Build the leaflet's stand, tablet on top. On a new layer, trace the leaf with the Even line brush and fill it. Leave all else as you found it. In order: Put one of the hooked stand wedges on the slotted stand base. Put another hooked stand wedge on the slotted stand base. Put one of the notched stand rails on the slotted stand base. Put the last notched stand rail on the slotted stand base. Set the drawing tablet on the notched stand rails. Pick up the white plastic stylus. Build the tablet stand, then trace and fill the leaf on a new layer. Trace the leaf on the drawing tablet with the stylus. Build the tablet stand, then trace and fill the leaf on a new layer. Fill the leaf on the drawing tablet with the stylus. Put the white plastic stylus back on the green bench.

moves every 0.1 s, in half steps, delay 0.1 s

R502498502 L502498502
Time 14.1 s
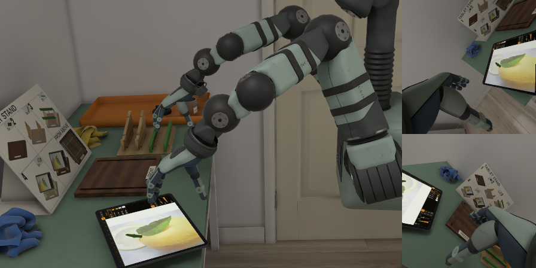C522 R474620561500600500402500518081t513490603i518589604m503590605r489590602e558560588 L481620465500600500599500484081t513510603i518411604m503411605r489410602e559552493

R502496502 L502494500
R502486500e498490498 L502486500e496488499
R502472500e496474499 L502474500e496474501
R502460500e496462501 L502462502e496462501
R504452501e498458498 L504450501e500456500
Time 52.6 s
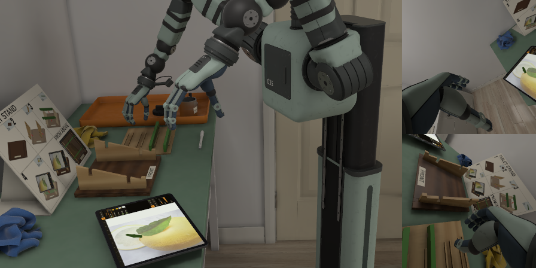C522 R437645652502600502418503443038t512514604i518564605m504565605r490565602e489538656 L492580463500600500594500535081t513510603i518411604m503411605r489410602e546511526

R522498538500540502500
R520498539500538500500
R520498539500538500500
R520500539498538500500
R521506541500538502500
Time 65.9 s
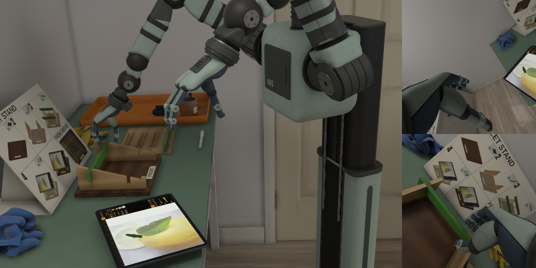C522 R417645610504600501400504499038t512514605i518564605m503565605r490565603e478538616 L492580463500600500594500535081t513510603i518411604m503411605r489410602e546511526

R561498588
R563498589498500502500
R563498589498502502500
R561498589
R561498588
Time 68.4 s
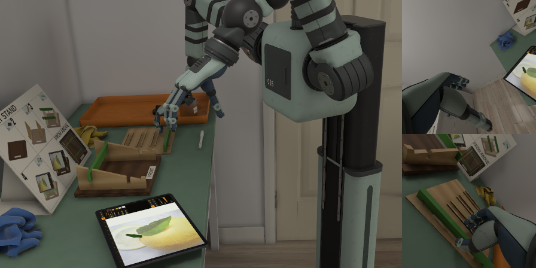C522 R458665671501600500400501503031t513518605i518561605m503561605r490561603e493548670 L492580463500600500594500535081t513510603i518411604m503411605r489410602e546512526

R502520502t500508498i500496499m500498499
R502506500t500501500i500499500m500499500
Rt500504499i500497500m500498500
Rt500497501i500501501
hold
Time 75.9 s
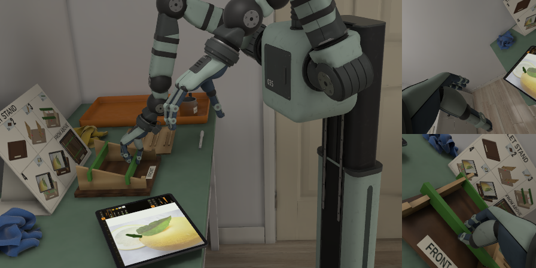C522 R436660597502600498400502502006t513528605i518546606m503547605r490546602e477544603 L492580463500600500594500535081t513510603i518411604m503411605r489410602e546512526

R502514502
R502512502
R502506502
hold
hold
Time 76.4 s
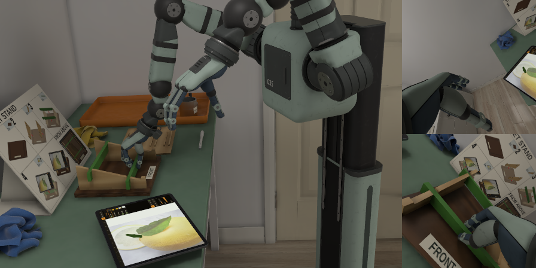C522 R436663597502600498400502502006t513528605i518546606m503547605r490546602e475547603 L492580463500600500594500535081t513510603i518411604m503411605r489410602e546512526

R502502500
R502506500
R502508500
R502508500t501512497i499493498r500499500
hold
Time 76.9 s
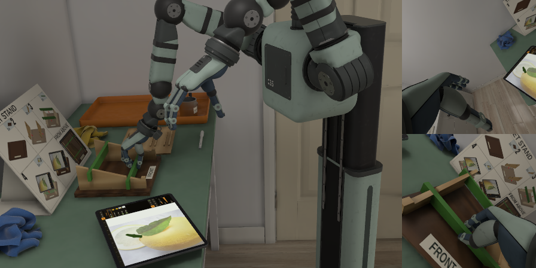C522 R436664597501600498400501502006t512528605i518546606m503547605r490545602e475548603 L492580463500600500594500535081t513510603i518411604m503411605r489410602e546512526

hold
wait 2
Rt501506499i500496499
Rt500499500i500499500m500499500r500499500
Ri500501500m500501500r500501500
R502504502
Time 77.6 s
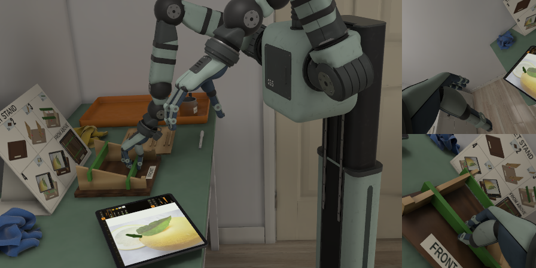C522 R436665597502600498400502502008t512527605i517547607m503547605r489546603e475548602 L492580463500600500594500535081t513510603i518411604m503411605r489410602e546512526

Rt500500499i500501500m500502500r500502500
Rt500499500i500502500m500502500r500502500
Rt500495500i500506499m500505500r500506500
Rt500493500i500511499m500508500r500508499
Rt500491500i500512499m500511500r500508499
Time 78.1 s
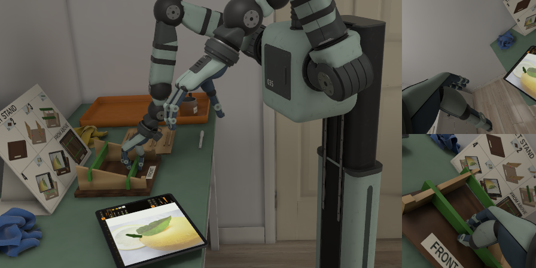C522 R436665597502600498400502502014t512524605i517550606m503551605r489550603e475549602 L492580463500600500594500535081t513510603i518411604m503411605r489410602e546512526

Rt500490499i500512499m500512500r500509500
Ri500508500m500509500r500511500
Rt500496500
Rt500499500
hold
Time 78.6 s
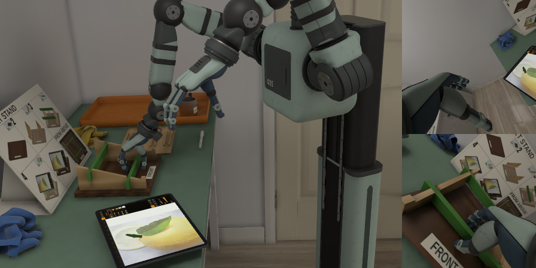C522 R436665597502600498400502502039t512513604i517564606m503564605r489564602e475549602 L492580463500600500594500535081t513510603i518411604m503411605r489410602e546512526

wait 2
R500490500
R500478500
R502458502
R502436502
R503422504
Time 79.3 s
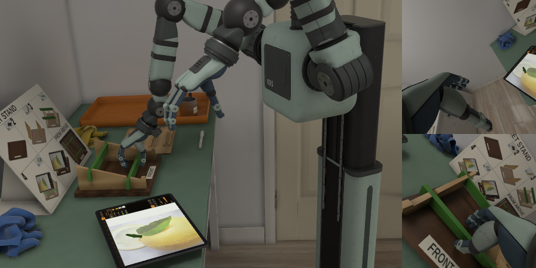C522 R436661597502600498400502502038t512514604i517565606m503564605r489565602e477545603 L492580463500600500594500535081t513510603i518411604m503411605r489410602e546512526

R503416505500496500500
R504424522500488500500
R507438544502478500500
R509458562500472500500
R510474569500466502500
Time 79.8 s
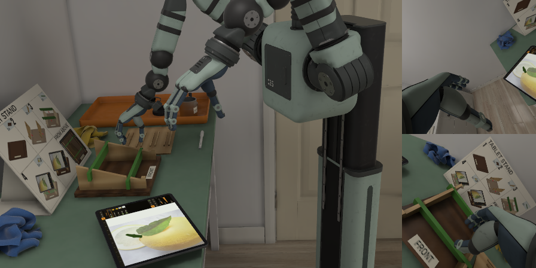C522 R437642601502600499400502494038t512514604i517565606m503564605r489565602e486528613 L492580463500600500594500535081t513510603i518411604m503411605r489410602e546512526

R513484573500464502500
R513486573500464502500
R512486569500466502500
R511486563500468502500
R509488553502474502500
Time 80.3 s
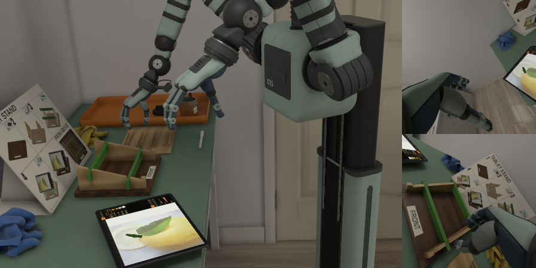C522 R439637620501600499407501464038t512514604i517565606m503564605r489565602e491526638 L492580463500600500594500535081t513510603i518411604m503411605r489410602e546512526

R508492539502480502500
R504496522500488500500
R504498507
hold
R504498499
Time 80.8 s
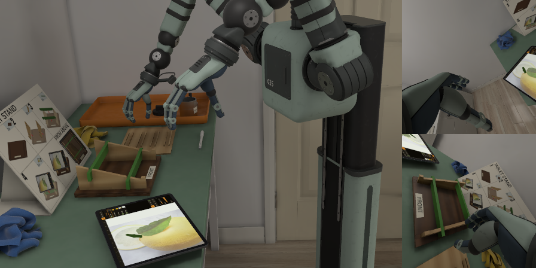C522 R441636629501600500414500450038t512514604i517565606m503564605r489565602e494527647 L492580463500600500594500535081t513510603i518411604m503411605r489410602e546512526

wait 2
R502498500
B500500496
B500500490
B500501482
B500501475
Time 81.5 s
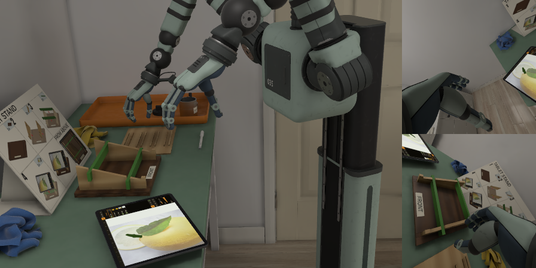C522 R441635630501600500413501451038t512514604i517565606m503564605r489565602e495527648 L491580464500600500594500534081t513510603i518411604m503411605r489410602e545512527

B500501468
B501501461
B501502454
B500502448
B500502442
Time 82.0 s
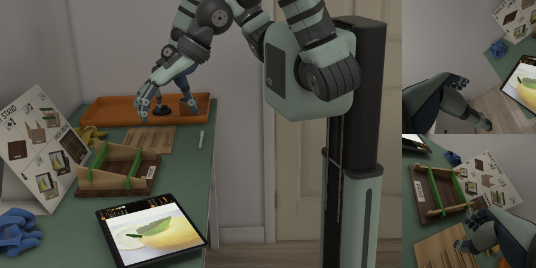C522 R449635646501600500407501462038t512514604i517565606m503564605r489565602e504527657 L477580475500600500598500522081t513510603i518411604m503411605r489410602e539512530

B501502437
B501503432
B500503426
B500502423
B501502420
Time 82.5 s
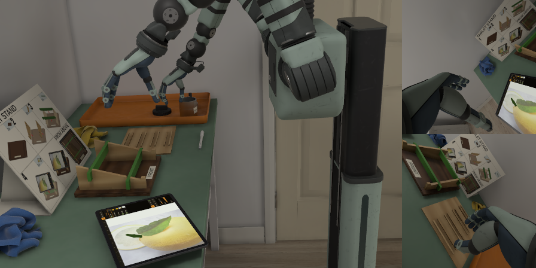C522 R469636672501600500401501485038t512514604i517565606m503564605r489565602e525527669 L456580499500600500600500498081t513510603i518411604m503411605r489410602e529512538

B501503417
B501503415
B501503413
B501503414
B501503413
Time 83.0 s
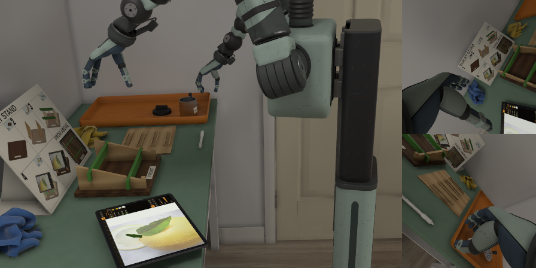C522 R502636698500600499401501515038t512514604i517565606m503564605r489565602e555527679 L438580537500600500595500468081t513510603i518411604m503411605r489410602e520512552

B501503412
B501503414
B500503416
R502498498502500500500 B500503419
B501503421
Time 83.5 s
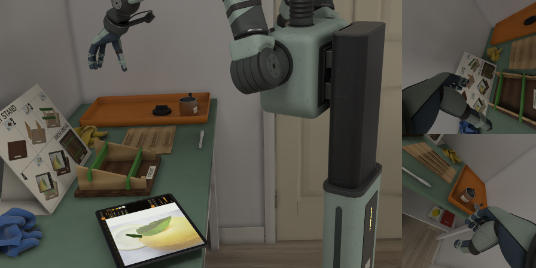C522 R543636713500600499411501545038t512514604i517565606m503564605r489565602e588527678 L433580580500600500580500441081t513510603i518411604m503411605r489410602e515512569

B501503425
B501502428
B500502433
B501502438
R499498496 B500502444
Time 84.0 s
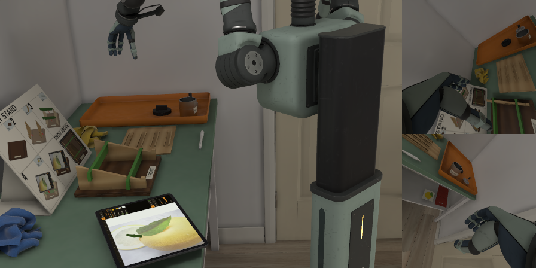C522 R580636715500600500426500567038t512514604i517565606m503564605r489565602e614527669 L438580616500600500562500421081t513510603i518411604m503411605r489410602e515512584

B500502451
B500502457
B501501464
B501501471
B500501478
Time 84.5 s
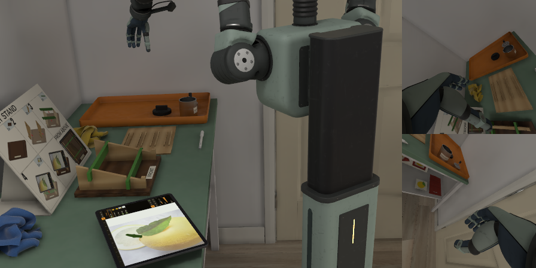C522 R604635710500600500439500579038t512514604i517565606m503564605r489565602e630527660 L447580638500600500547500412081t513510603i518411604m503411605r489410602e517512593

B500501485
B500500493
hold
hold
hold
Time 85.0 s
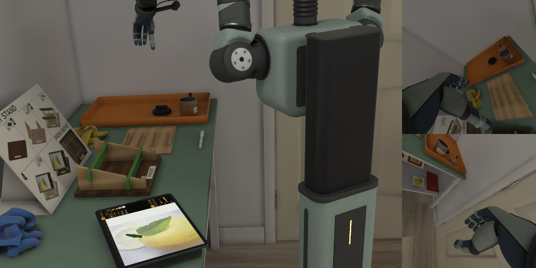C522 R611635709500600500443500582038t512514604i517565606m503564605r489565602e633527657 L450580644500600500543500410081t513510603i518411604m503411605r489410602e518512595

hold
L496506482500496498500t500498501i500502501m500502500r500503500
L494514462499490494500t500495501i500506501m500506500r500506500
L489524437498482490500t500491501i500509501m500509500r500509500
L485534415496476489500t500489500i500510500m500511500r500510500
L482540402493472487500t500489500i500510500m500511500r500511500
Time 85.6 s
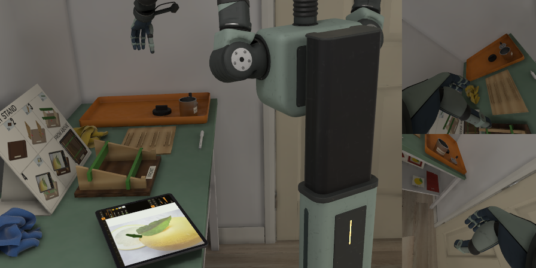C522 R611636709500600500443500582038t512514604i517565606m503564605r489565602e633527657 L449582637504600499549497413077t513505604i518417606m503416605r490416602e517511594

L481544396493472487500t500489500i500510500m500511500r500511500
L481544396495472485500t500489500i500511500m500511500r500511500e469496490
L483546395495470485500t500488500i500511500m500512500r500511500e463506510
L483546395493470485500t500495500i500502500m500501500r500505500e456514525
L483544395493470485500t501482497i500509499m500505499r500505500e444518528
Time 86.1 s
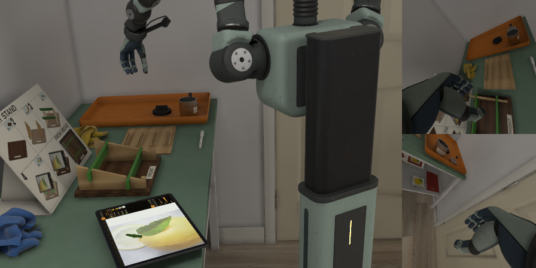C522 R611635709500600500443500582038t512514604i517565606m503564605r489565602e633527657 L445594611517599497569486429044t513489604i518433605m503433605r490432602e511510591

L483544397495470485500t500501500i500502500m500502500r500501500e436516515
L480544394495470485500t500499500i500504500m500505500r500503500e429512494
L480544394493470485500t500492499i500506499m500503500e430508476
L482544393493470487500t502475492i500514496m500507498e430508465
L483544395493470487500t500498500i500501500m500501500e429512462
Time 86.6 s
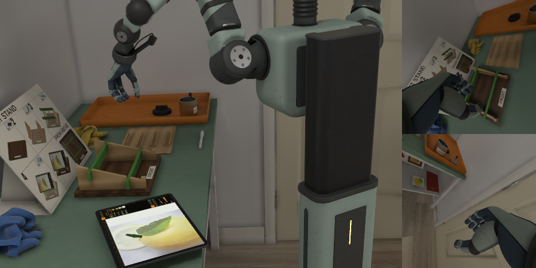C522 R610636709500600500443500582038t512514604i517565606m503564605r489565602e633527657 L441605584531595498582472450031t513482604i518439605m503438605r490437602e494513591

L483544395493472485500t499510502i500495502e426518456
L483544397495472485500i500491502e429524451
L483546395495470487500e430528447
L483546395493470487500t500503500
L485544395493470485500
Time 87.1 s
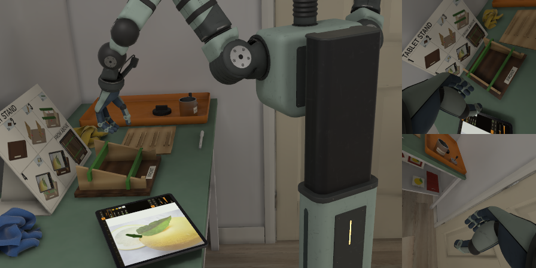C522 R610636709500600500443500582038t512514604i517565606m503564605r489565602e633527657 L437617557543590504588459475031t512482605i518439605m503439605r490438602e475518579

L485544395495470485500e432550449
L485544395495470487500e436556448
L485544395493472487500e445556440
L485544397493472487500e451562439
L485546395493470485500e451574439
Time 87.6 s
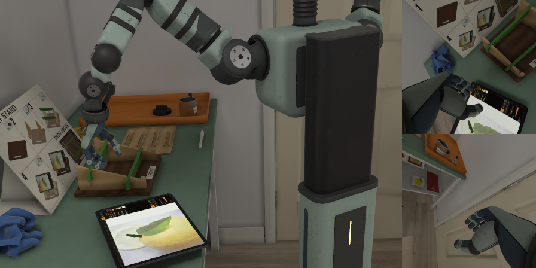C522 R610635709500600500443500582038t512514604i517565606m503564605r489565602e633527657 L433629530552584512585447501032t512483604i518438605m503439605r490438602e459530563

L485546397495470485500e458580435
L485552399495472487500e463590430
L487560407494474489500e472596432
L494574430494480491500e478598443
L497582456497486495500
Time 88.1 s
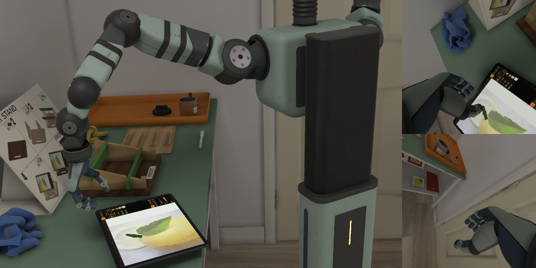C522 R610635709500600500443500582038t512514604i517565606m503564605r489565602e633527657 L429642504559578523574437525032t512483604i518438605m503439605r490438602e449552545

L499570478
L499548494
L502522498
L502506500
hold
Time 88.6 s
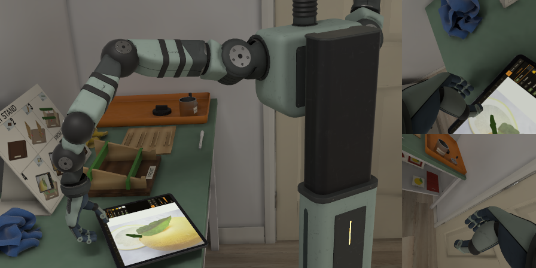C522 R610635709501600500443501582038t512514604i517565606m503564605r489565602e633527657 L429658499559576525570435530032t512483604i518438605m503439605r490438602e447566538

hold
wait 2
L504498499
hold
L504496499
hold
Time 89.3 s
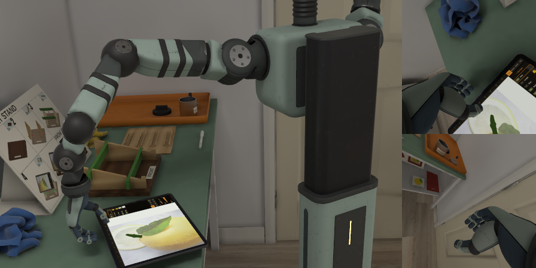C522 R610635709501600500443500582038t512514604i517565606m503564605r489565602e633527657 L429658499559577525571436530032t512483604i518438605m503439605r490438602e447566538

hold
hold
L506512499502500498500
L510524500
L515534501503502495500
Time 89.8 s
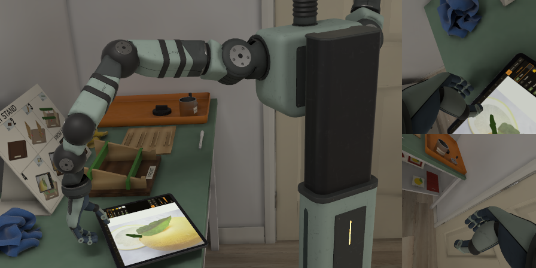C522 R610635709501600500443500582038t512514604i517565606m503564605r489565602e633527657 L429659499560576525570435530032t512483604i518438605m503439605r490438602e447566537

L517536503504502491500
L517528503505502485500
L515516505508502480500
L513506505510500480500
L511502502509500482500
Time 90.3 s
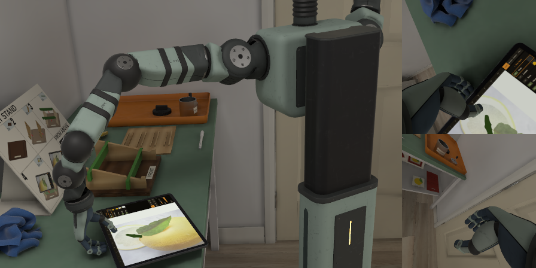C522 R610635709501600500443500582038t512514604i517565606m503564605r489565602e633527657 L433666500569567528562425525032t512483604i518438605m503439605r490438602e448574533

L513504503508500480500e525580454
L521508512508502480500e533576450
L526504507507500482500e533546454
L516496501504498489500e525520464
L514496499504498491500m500498500e521512473
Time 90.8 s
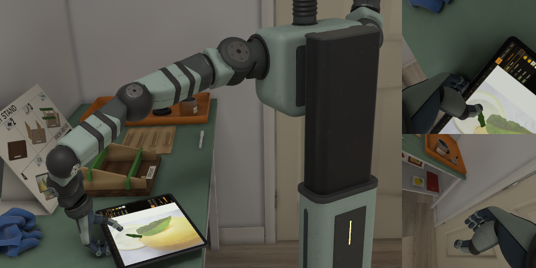C522 R610635709501600500443501582038t512514604i517565606m503564605r489565602e633526658 L437666501579553531549415520031t512483604i518438605m504440605r490438602e454589523

L511498504506500491500e515504483
L511500504506500491500m500499500
L509500504504500491500
Lm500499501
hold
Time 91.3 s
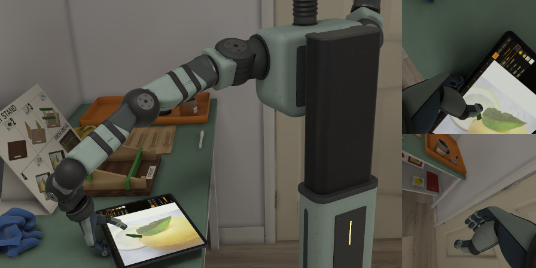C522 R610635709501600500443500582038t512514604i517565606m503564605r489565602e633527658 L440666502582545534542411517031t512483604i518438605m503439605r490438602e459591518

L502498502
hold
Lm500498500
Lt500498500i500502500m500503500r500503500
Lt500495500i500504500m500505500r500505500
Li500504500r500505500
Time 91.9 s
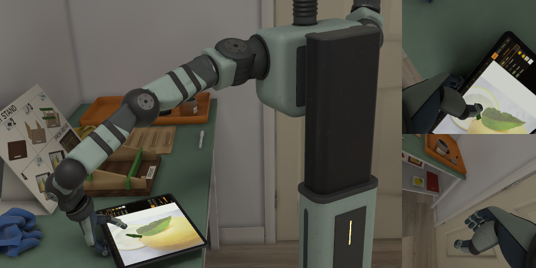C522 R610635709501600500443500582038t512514604i517565606m503564605r489565602e633527658 L440666502583545534542411517030t512482604i518439605m503440605r490439602e459591518

Lt500496500i500504500m500506499r500505500
Lt500497500i500504500m500506499r500505500
Lt500497500i500504500m500505500r500505500
Lt500496500i500504500m500504500r500505500
Li500504500m500504500r500505500
